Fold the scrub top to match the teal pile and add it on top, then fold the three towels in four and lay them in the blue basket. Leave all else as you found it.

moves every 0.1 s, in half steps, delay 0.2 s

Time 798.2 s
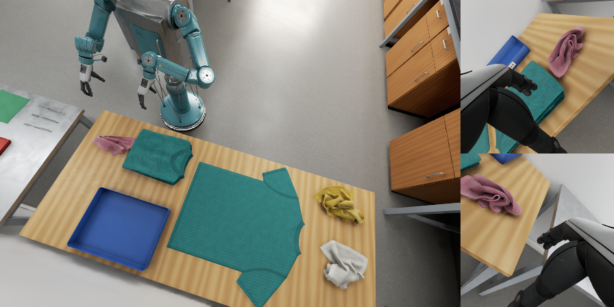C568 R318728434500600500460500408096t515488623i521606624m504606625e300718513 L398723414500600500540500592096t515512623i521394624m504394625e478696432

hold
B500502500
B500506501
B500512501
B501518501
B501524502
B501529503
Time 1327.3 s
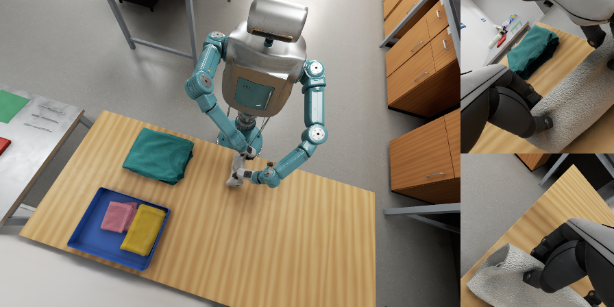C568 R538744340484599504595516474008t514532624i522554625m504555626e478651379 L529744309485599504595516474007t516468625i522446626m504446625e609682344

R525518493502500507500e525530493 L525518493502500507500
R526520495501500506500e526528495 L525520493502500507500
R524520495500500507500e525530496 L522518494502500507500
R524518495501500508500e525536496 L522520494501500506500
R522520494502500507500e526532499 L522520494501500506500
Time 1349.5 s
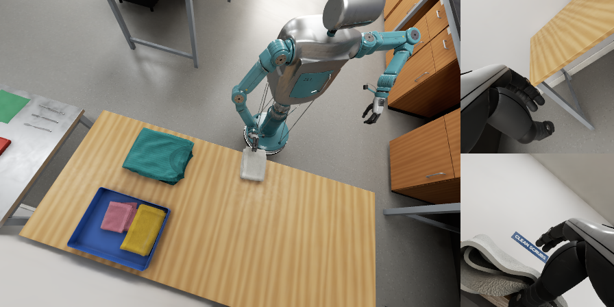C568 R555766356485520403497402481088t515495624i521598625m504599625e528724431 L722725399499598482505518598028t515475624i521431625m504431625e760664493

hold
R500500503t500503500i500498500m500497500
R501500506t500508500i500492500m500491500
R502500507t500512500i500488500m500487500
R501500506t500511500i500489500m500487501
R501502506t500511500i500489500m500488500
R501502506t500511500i500489500m500488500
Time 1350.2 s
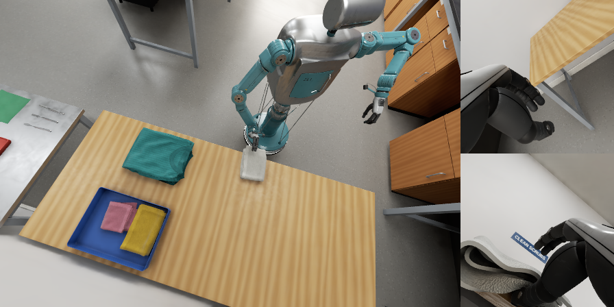C568 R555766357484519403497402481070t515504625i521589626m504589625e528723431 L722725399499598482505518598028t515475624i521431625m504431625e760664493

R502500507t500510500i500490500m500495500
R501500508t500503500i500495500m500495500
R500500507t500503500i500497500
R501502506t500499500m500499500
R501502506t500504499i500496499m500499499
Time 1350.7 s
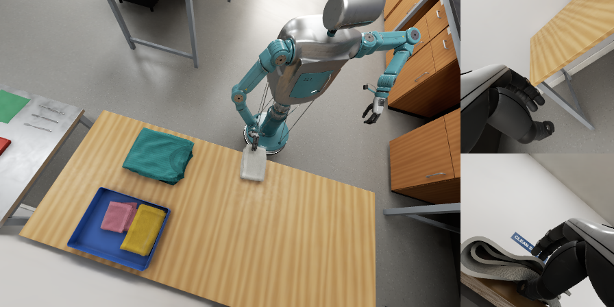C568 R556766359485519403497402481045t516516625i521576626m504576625e528724432 L722725399499598482505518598028t515475624i521431625m504431625e760664493

R501502506t500502500i501500500m500499500
R501502506t500503500i500498500
R501504506t500506500i500496500m500498500
R501504506t500501500i500501500m500500501
R501502506m500501500
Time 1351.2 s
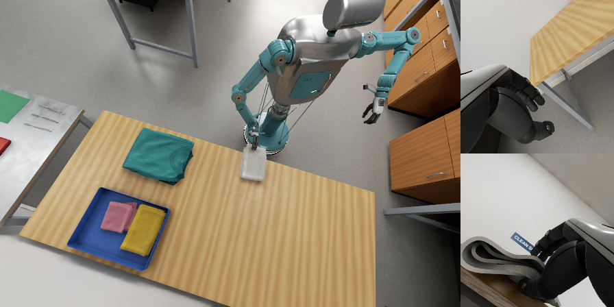C568 R556767361485519403497402481040t516518624i521573625m504575625e528724433 L722725399499598482505518598028t515475624i521431625m504431625e760664493

Rm500501500
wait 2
R500498497
R500494497
R499492492
R497492488
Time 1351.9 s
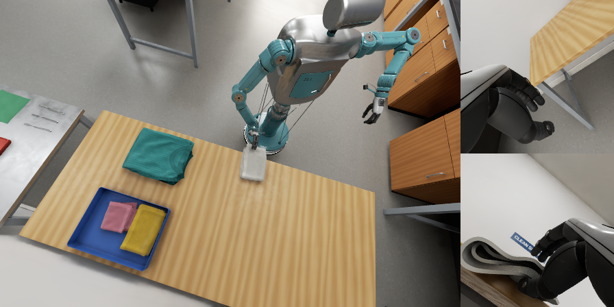C568 R556767362485519403497402481040t515519624i521575625m504575625e528724433 L722725399499598482505518598028t515475624i521431625m504431625e760664493

R496496485
R498500483
R498502483
R498502483
R498502486
